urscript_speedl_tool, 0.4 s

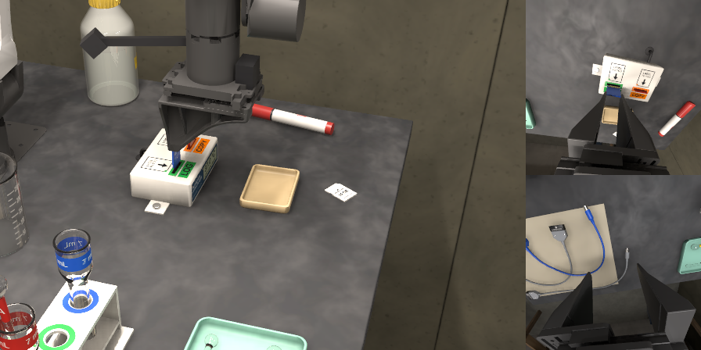R -166 452 173, 0 100 5, 22 -5 97, 75. L -88 499 784, -1 100 -1, 26 1 97, 23. Camera 579, 1 57 82, 100 -2 0

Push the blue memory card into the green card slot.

speedl(in_tool([0.000, 0.000, 0.000, 0.00, 0.00, 0.00]), a=5) # right
rq_move(0) # right
speedl(in_tool([-0.001, 0.001, 0.018, 0.00, 0.00, -0.01]), a=5) # left
rq_move(185) # left
